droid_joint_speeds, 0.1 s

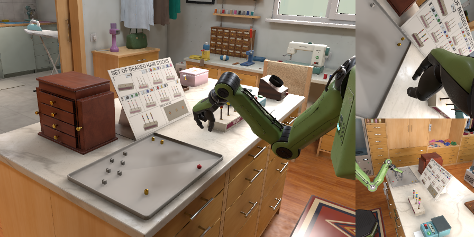R joints 21 29 118 -110 12, 495 -368 105, -13 -31 -94, 93 -38 -1, 11, tips 15 29 124, 15 65 125, 6 44 74, -10 40 66. Torso joints 711. Base. Camera 279 697 551, 27 -89 -36, -95 -31 4

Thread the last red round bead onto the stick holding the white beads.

[-0.31, -0.48, 0.38, 0.21, -0.43, 0.89, 0.000, 0.000, 0.000, 0.000, 0.000, 0.000, 0.000, 0.000, 0.000, 0.000, 0.000, 0.000, 0.000, 0.000, 0.000, 0.00]
